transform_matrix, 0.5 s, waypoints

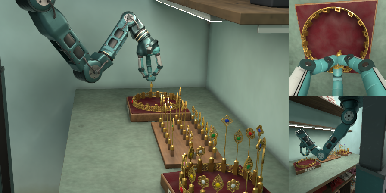R 489 197 146, 13 -8 -99, -85 51 -15, 0, tips 0 -7 151, 6 3 152, -9 5 153. Base. Camera 305 -1393 534, 10 95 -28, 100 -9 1
matrix: -0.511 -0.850 0.129 0.489 -0.859 0.505 -0.076 0.197 0.000 -0.150 -0.989 0.146; gripper: 0.000; thumb: 0.000 -0.007 0.151; index: 0.006 0.003 0.152; middle: -0.009 0.005 0.153
base: 0.000 0.000 0.000

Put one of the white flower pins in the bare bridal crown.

matrix: -0.319 -0.939 0.127 0.494 -0.941 0.329 0.075 0.279 -0.112 -0.095 -0.989 0.134; thumb: 0.000 0.004 0.145; index: -0.009 -0.005 0.141; middle: 0.009 -0.005 0.141
